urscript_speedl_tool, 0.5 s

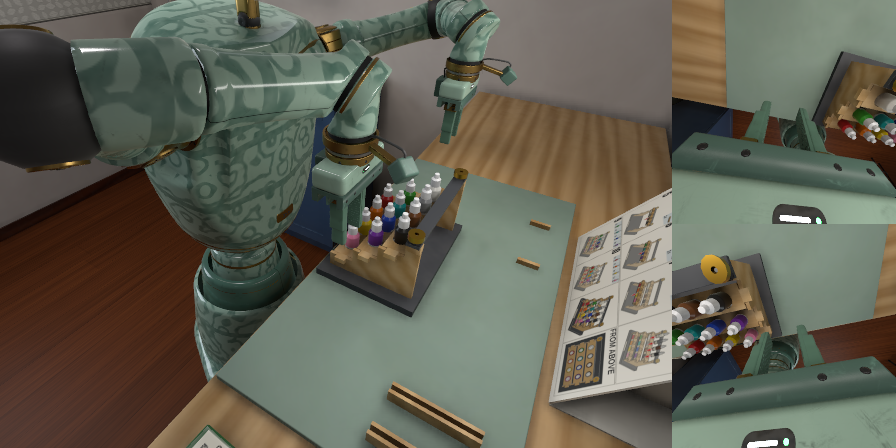R 23 355 437, 1 100 0, -52 1 -85, 36. L 250 360 766, 0 100 0, -52 0 -85, 36. Base. Camera 1347, 1 63 78, 100 -2 0

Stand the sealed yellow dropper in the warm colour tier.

speedl(in_tool([0.036, 0.143, 0.009, 0.00, 0.00, 0.00]), a=5) # right
rq_move(171) # right
speedl(in_tool([0.000, 0.000, 0.000, 0.00, 0.00, 0.00]), a=5) # left
rq_move(171) # left
set_base([0.000, 0.000, 0.000])
